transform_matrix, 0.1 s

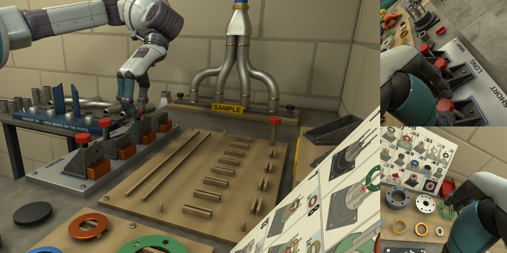R 691 -276 322, 0 0 -100, 95 -32 0, 119, tips 21 -14 152, 30 130 154, 6 130 155. L 653 262 95, 0 0 -100, -2 100 0, 19, tips 22 -37 153, 34 -76 155, 8 -77 154. Base. Camera 1091 -311 295, -41 85 -33, 90 44 2
right matrix: 0.323 0.946 0.002 0.691 0.946 -0.323 0.000 -0.276 0.001 0.002 -1.000 0.322; gripper: 0.119; thumb: 0.021 -0.014 0.152; index: 0.030 0.130 0.154; middle: 0.006 0.130 0.155
left matrix: -1.000 -0.023 0.005 0.653 -0.023 1.000 0.003 0.262 -0.005 0.003 -1.000 0.095; gripper: 0.019; thumb: 0.022 -0.037 0.153; index: 0.034 -0.076 0.155; middle: 0.008 -0.077 0.154
base: 0.000 0.000 0.000

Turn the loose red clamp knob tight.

right matrix: 0.323 0.946 0.001 0.691 0.946 -0.323 0.001 -0.276 0.002 0.001 -1.000 0.322
left matrix: -0.901 0.433 -0.003 0.654 0.433 0.901 0.001 0.261 0.003 -0.001 -1.000 0.096; gripper: 0.004; thumb: 0.023 -0.061 0.145; index: 0.032 -0.064 0.151; middle: 0.009 -0.067 0.150
